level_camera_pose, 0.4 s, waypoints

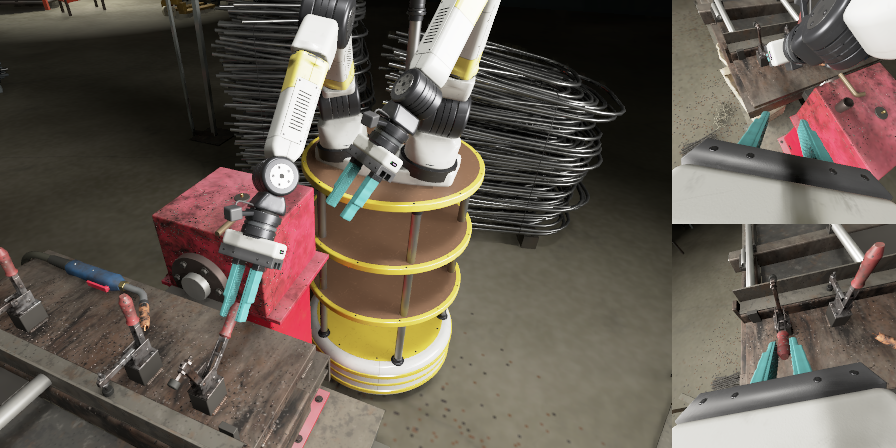R -185 588 561, -27 74 -61, -92 -2 38, 21. L 10 473 742, -55 77 -31, -49 0 87, 50. Camera 1517, 0 57 82, 100 0 0
R454647390473574439408498538021 L503618435445577469451500587050

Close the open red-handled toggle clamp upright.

R449637379472569433407499537017
